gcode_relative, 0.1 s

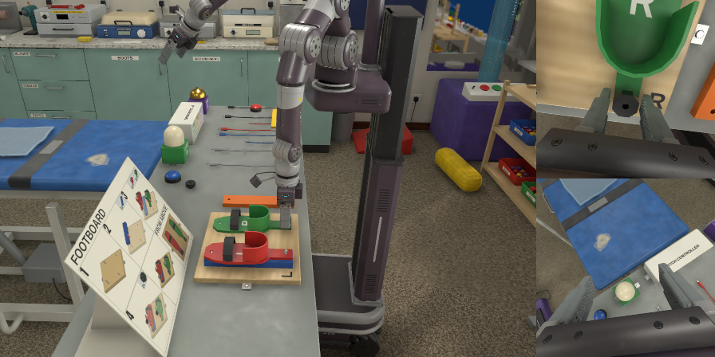R 624 -59 1193, 59 -22 -78, -35 -94 0, 91. L 183 411 845, 0 1 -100, 3 -100 -1, 43. Base. Camera 135 1468 1571, 8 -87 -49, -100 -10 0

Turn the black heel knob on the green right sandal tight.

T2 G91 G1 X0.0 Y0.0 Z0.0 A-0.1 B0.0 C-8.4 S27.4
